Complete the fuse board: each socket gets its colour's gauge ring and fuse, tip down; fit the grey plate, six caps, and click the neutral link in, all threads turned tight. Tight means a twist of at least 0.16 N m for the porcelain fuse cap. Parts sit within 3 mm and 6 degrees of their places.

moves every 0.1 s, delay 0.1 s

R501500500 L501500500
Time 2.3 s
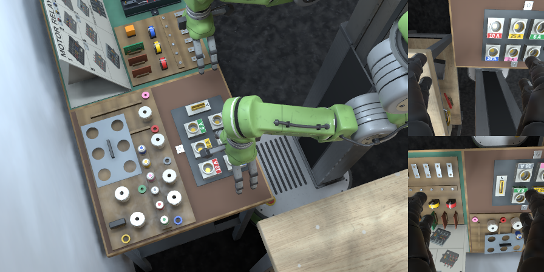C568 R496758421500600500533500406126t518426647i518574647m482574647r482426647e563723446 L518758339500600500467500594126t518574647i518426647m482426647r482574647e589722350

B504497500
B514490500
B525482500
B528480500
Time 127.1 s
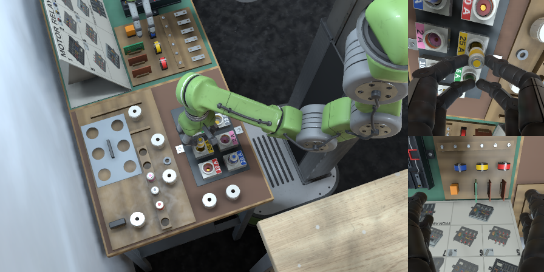C568 R453760451500600500533500406126t518426647i518574647m482574647r482426647e526723448 L495791368500600499413500451017t519517646i518484646m482492644r482508643e568749355

hold
hold
hold
hold
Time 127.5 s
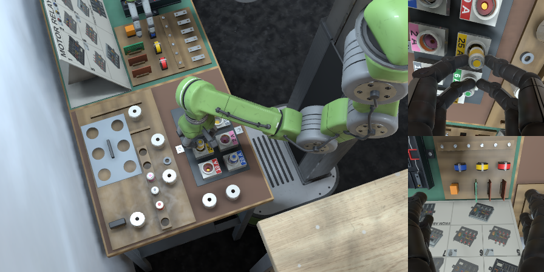C568 R453760451500600500533500406126t518426647i518574647m482574647r482426647e526723448 L495793368500600500413500451017t519517646i518484646m482492644r482508643e569749355

hold
L501500500
L501501500
L501502500
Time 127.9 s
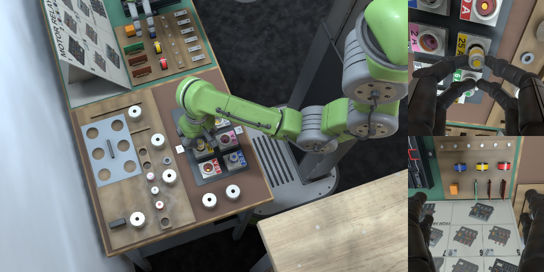C568 R453760451500600500533500406126t518426647i518574647m482574647r482426647e526723448 L495793368500600500413500451017t519517646i518484646m482492644r482508643e569749355

L501503500
L501505500
L501507500
L501507500501500500500
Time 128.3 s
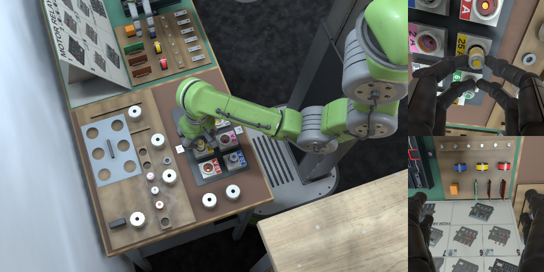C568 R453760451500600500533500406126t518426647i518574647m482574647r482426647e526723448 L495795369500600500413500451017t519517646i518484646m482492644r482508643e569750355

L501506500
L501503500
hold
hold
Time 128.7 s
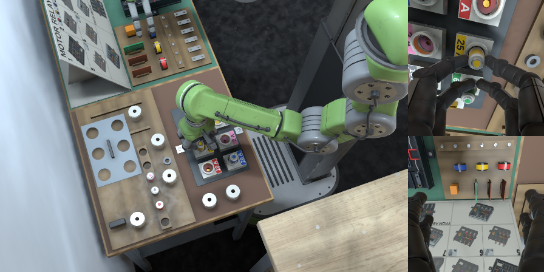C568 R453760451500600500533500406126t518426647i518574647m482574647r482426647e526723448 L495798369500600500413500451017t519517646i518484646m482492644r482508643e569750355

Lt500497499i500504499
Lt500499500i500501500
Lt500501500i500499500m500499500r500501500
Lt500502500i500498500m500498500r500502500
Lt500503500i500498500m500497500r500503500
Lt500503500i500497500m500496500r500504500
Lt500504500i500496500m500490502r500509502
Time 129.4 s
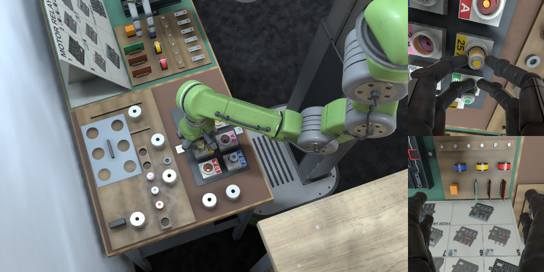C568 R453760451500600500533500406126t518426647i518574647m482574647r482426647e526723448 L495798369500600500413500451022t519520647i518481647m482490644r482510643e569750355

Lm500489502r500510502
Li500497500m500491502r500509502
Lm500494502r500506502
Lm500497501
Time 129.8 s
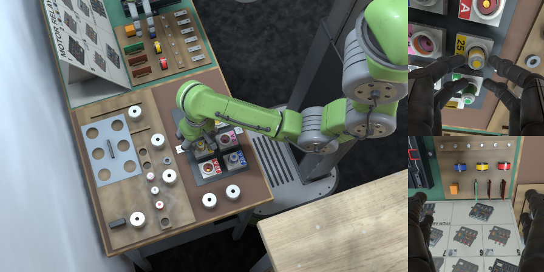C568 R453760451500600500533500406126t518426647i518574647m482574647r482426647e526723448 L495798369500600500413500451029t519523646i518478647m482480646r482520645e569750355

hold
Lm500499500r500501500
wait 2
L501493500
L500486499
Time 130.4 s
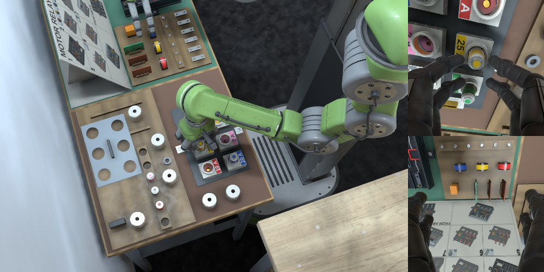C568 R453760451500600500533500406126t518426647i518574647m482574647r482426647e526723448 L495797369500600500413500451030t519523646i518477647m482477646r482523646e569750355

L495479497500501500500
L487475495500502500500
L471481490500503500500
L458490484500504500500
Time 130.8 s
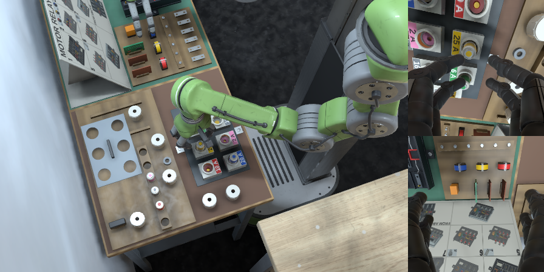C568 R453760451499600500533500406126t518426647i518574647m482574647r482426647e526723448 L488788366500600501411500454030t519523646i518477647m482477646r482523646e562747356

L455501482499504500500
L460509485499504500500
L475513491500503501500
L490512496
